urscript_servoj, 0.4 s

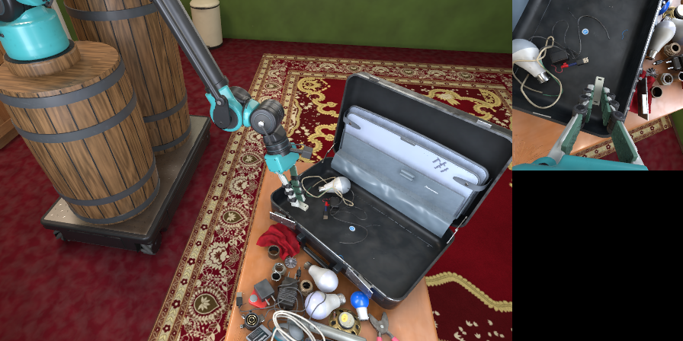R joints -80 76 151 -9 66 -159, 399 770 73, 22 38 -90, 87 -50 0, 14. Camera 1019 780 761, -71 -15 -69, -18 98 -2
servoj([-1.3879, 1.3230, 2.6320, -0.1643, 1.1436, -2.7681])
rq_move(223)

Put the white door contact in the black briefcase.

servoj([-1.3870, 1.4047, 2.6525, -0.1605, 1.1453, -2.7688])
rq_move(233)
